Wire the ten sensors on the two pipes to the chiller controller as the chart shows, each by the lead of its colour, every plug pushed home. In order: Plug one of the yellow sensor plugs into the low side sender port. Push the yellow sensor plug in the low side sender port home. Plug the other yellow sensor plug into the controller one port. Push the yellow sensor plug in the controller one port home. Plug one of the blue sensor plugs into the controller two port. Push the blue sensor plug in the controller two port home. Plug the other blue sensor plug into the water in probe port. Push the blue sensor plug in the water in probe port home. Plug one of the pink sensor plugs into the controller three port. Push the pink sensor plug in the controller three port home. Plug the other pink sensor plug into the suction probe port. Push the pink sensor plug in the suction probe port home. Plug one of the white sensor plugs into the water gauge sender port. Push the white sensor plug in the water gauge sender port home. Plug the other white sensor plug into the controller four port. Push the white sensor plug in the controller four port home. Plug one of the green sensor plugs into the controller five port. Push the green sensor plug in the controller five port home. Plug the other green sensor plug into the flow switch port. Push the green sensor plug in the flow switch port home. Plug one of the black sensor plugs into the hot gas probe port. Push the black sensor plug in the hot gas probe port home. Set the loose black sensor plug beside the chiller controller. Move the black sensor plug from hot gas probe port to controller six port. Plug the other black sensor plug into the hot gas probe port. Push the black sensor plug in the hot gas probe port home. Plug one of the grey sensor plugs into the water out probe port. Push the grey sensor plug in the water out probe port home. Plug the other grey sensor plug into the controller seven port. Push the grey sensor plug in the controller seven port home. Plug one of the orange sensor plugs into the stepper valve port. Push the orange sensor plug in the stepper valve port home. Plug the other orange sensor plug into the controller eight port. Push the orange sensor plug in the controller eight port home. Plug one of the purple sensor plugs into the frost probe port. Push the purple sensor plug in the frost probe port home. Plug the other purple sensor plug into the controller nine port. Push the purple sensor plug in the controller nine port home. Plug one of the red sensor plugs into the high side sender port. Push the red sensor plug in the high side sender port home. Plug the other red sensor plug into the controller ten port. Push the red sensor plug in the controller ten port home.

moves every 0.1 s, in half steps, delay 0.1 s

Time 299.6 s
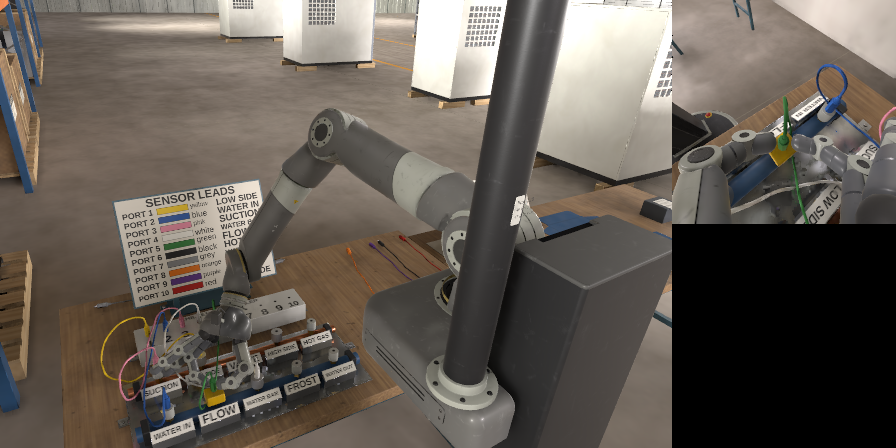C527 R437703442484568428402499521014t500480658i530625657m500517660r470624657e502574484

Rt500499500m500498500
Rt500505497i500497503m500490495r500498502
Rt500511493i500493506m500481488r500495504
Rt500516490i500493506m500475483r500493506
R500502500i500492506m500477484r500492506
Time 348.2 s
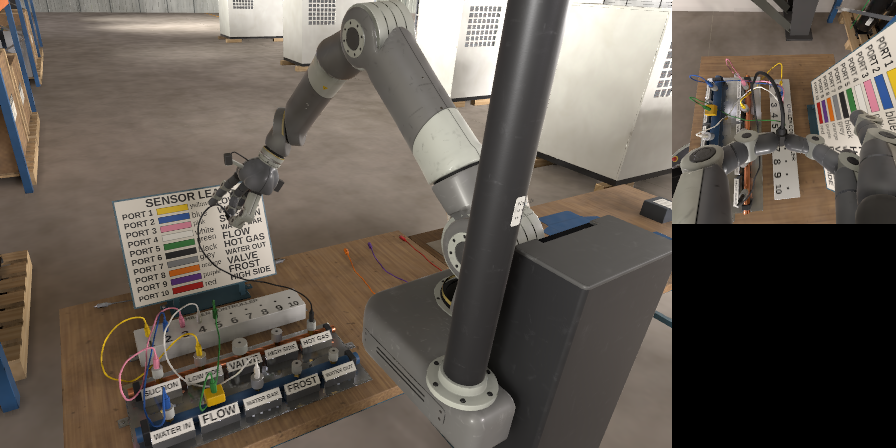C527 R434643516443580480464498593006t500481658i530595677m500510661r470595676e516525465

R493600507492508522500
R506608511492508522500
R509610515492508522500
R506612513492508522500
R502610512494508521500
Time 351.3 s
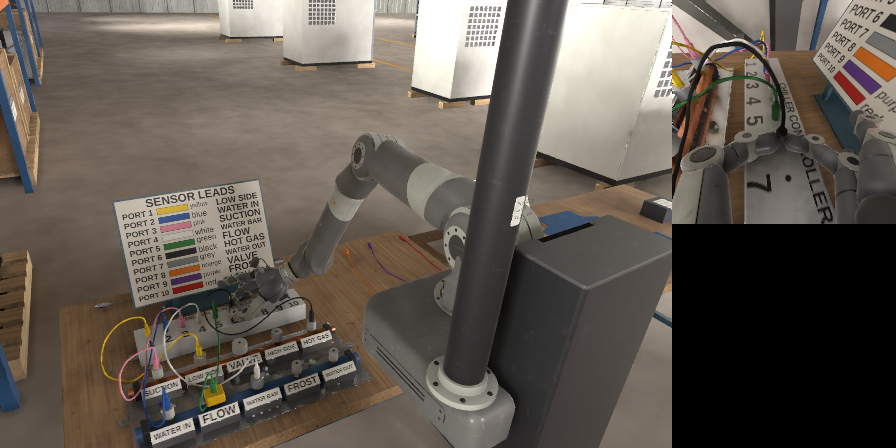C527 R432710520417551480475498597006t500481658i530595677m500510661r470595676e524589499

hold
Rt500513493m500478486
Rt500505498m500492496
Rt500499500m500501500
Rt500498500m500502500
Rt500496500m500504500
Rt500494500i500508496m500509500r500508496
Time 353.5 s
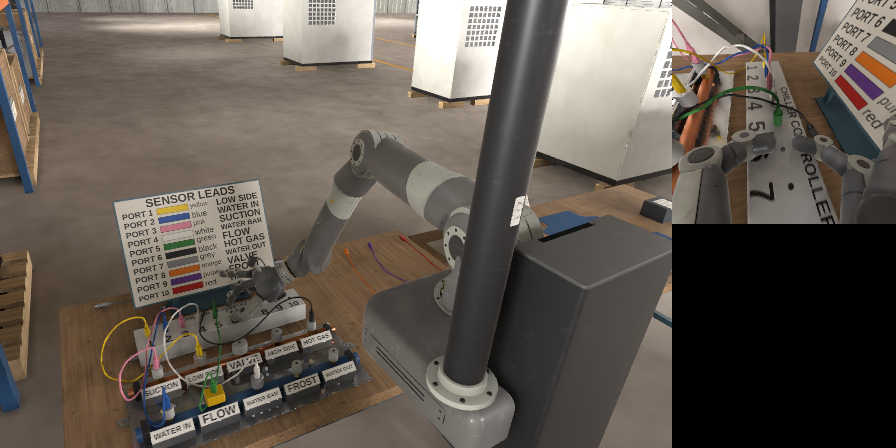C527 R430708519417552480475498597017t500478658i530624657m500519660r470624658e524587498

Rr500505496
Rr500505496
Rr500503497
hold
Rt500496500m500504500
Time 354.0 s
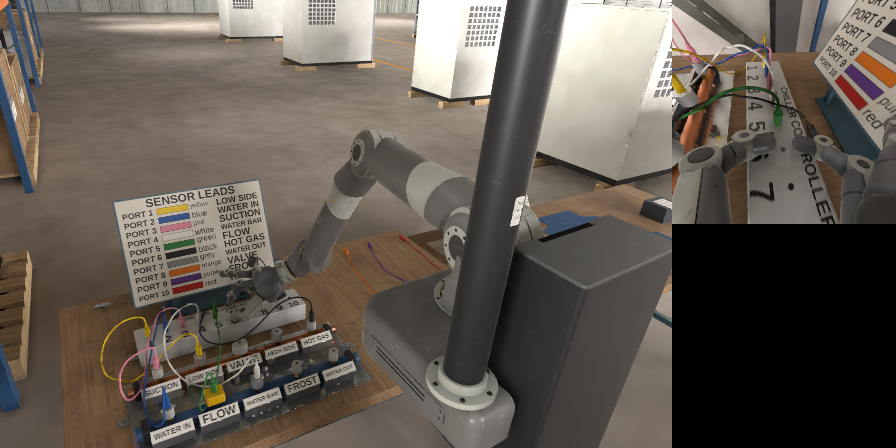C527 R430708519417552480475498597017t500478658i530624657m500519660r470625657e524587498

R505494503r500503497
R513488506
R529476513
R544466521
R562456532500500498500
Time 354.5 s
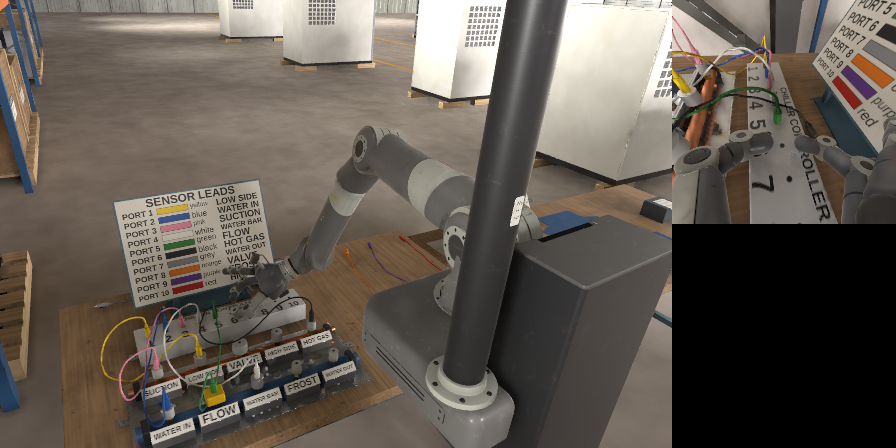C527 R433705520417552480475498597025t500475658i530624657m500523660r470623659e526584499

R575452536502502498500r500503497
R582452541502504498500
R586456540501504496500e535448500
R590460537501504494500e534450498
R593464531501504494500
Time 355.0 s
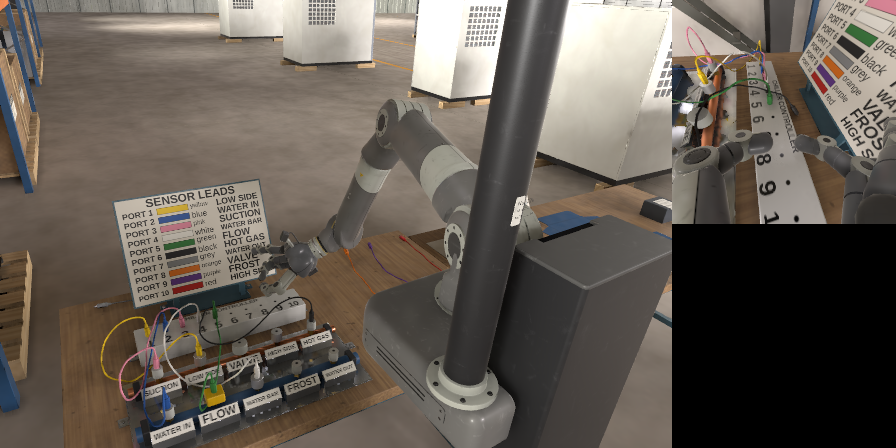C527 R454692531418554484479497598025t500474658i530624657m500523660r470622659e537569500

R599468520501504496500
R600472505501504496500
R600478489501504494500
R597484473501504494500
R588496457501504496500
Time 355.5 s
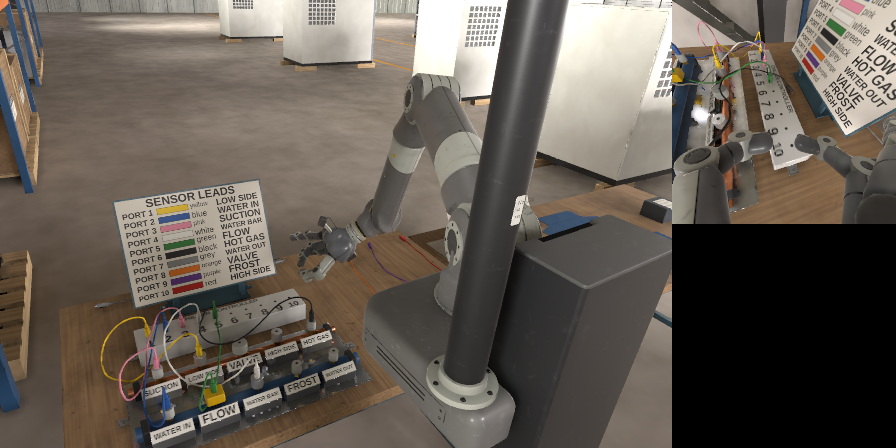C527 R482684534420559489484496599025t500474658i530624657m500523660r470622659e551555499

R575508443501504496500
R549522431501504494500e523484494
R522534425501504494500e510498498
R498538431
R486536442499502496500
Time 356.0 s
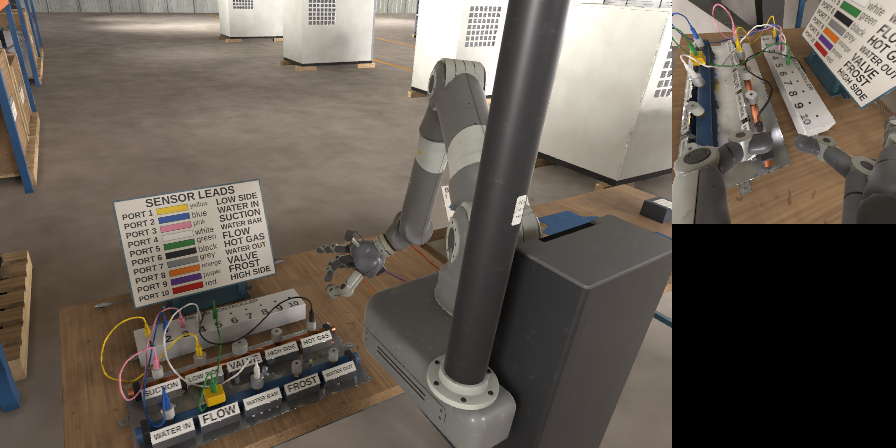C527 R499688518422563495488494599025t500474658i530624657m500523660r470622659e561549497

R483528460
R488518476
R494506489
hold
hold
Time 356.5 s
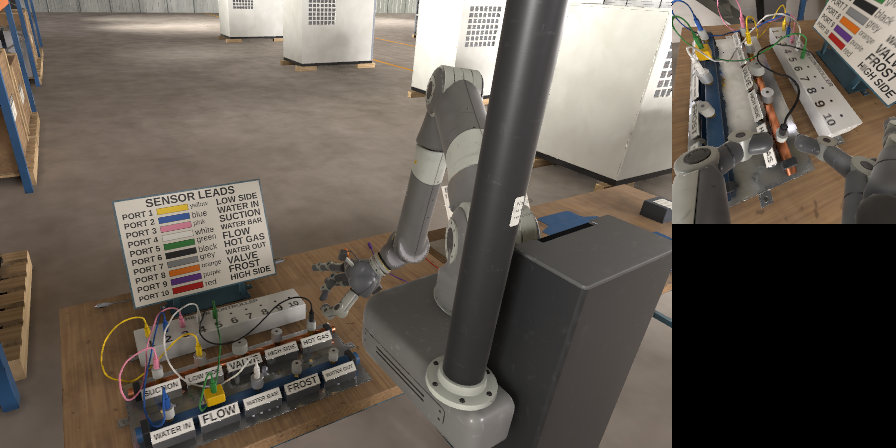C527 R496694508423564495489495599026t500474658i530624657m500523660r470622659e561553498

hold
hold
R498504500
R494510501
R488518502
R484524501
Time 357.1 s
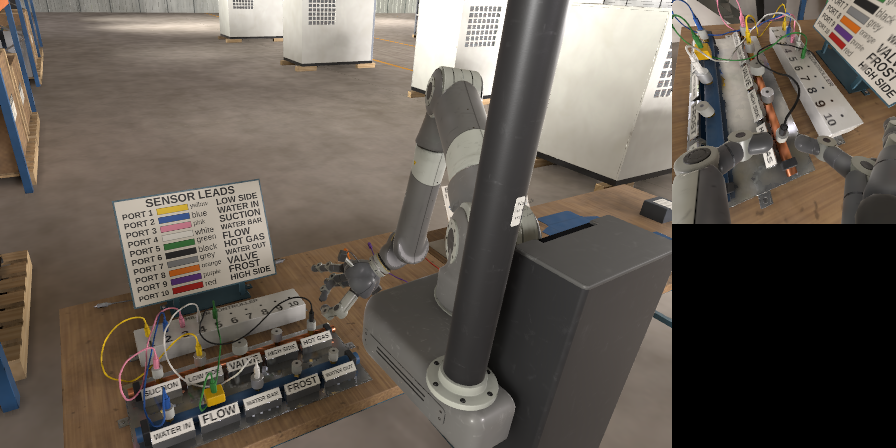C527 R495695508424564495489495599026t500474658i530624657m500523660r470622659e560554499

R482528499
R480528499
R480522499502502500500
R482518499
R486512500
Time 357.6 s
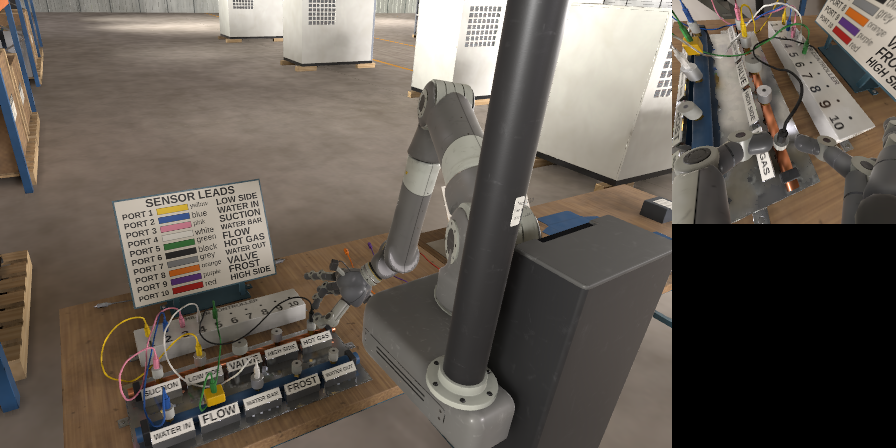C527 R490702508423564495489495599026t500474658i530624657m500523660r470622659e557561501

R487508498
R489506498
R494504499
hold
hold
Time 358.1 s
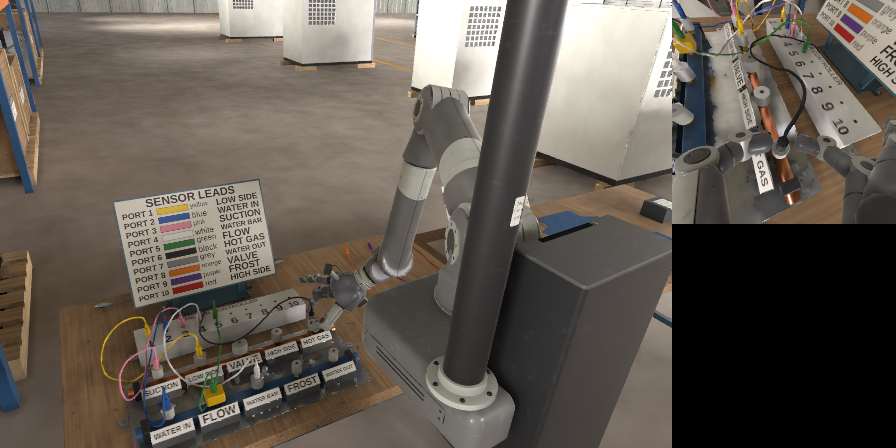C527 R486705508423564496490494599026t500474658i530624657m500523660r470622659e556563502

Rt500505500m500496500r500503498
Rm500495500
Rt500505500m500495500
Rt500504500m500495500
Rt500503500m500495500
Rt500498500m500495500
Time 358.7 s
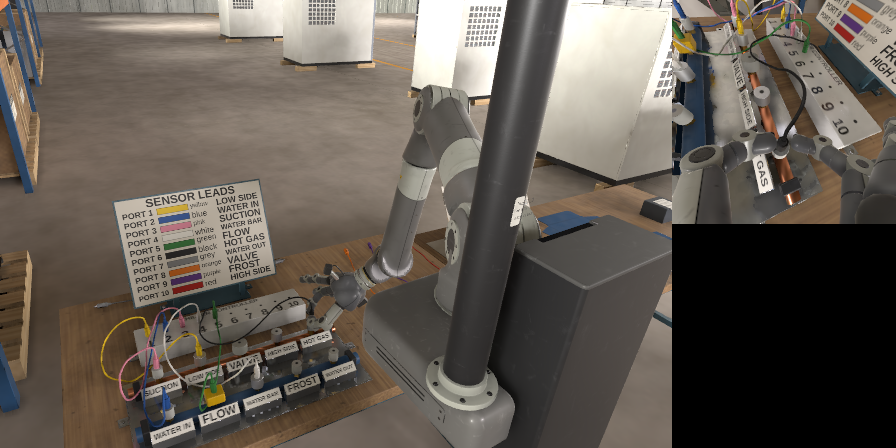C527 R487705508424564496490494599015t500479658i530624657m500518660r470624657e556563502

Rm500495500
Rt500500499m500499499
Rt500507496i500497503m500491494r500497503
Rt500514493i500493505m500482488r500493506
Rt500517491i500493506m500476484r500493506
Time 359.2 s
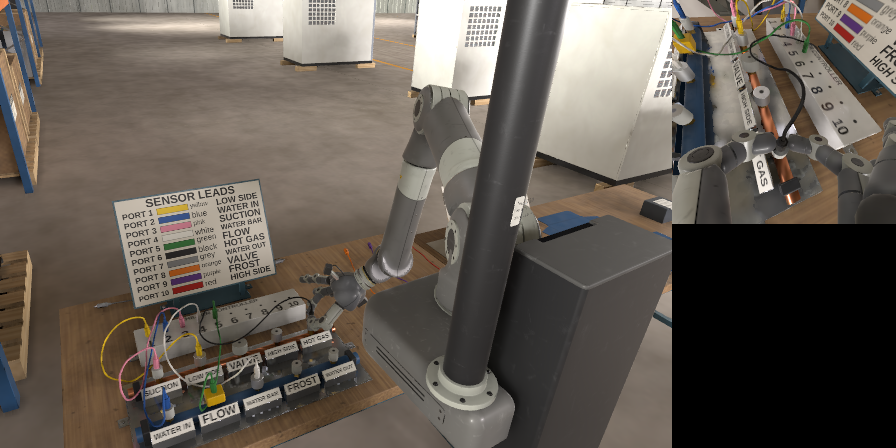C527 R487705508424564496490494599011t500479658i530624657m500513660r470624657e556563502

Ri500492506r500492506
Rt500516492i500492506m500476485r500492506
R502496500i500492506r500492506
R502494500i500492505r500492505
R500490502t500515491i500492505r500492505
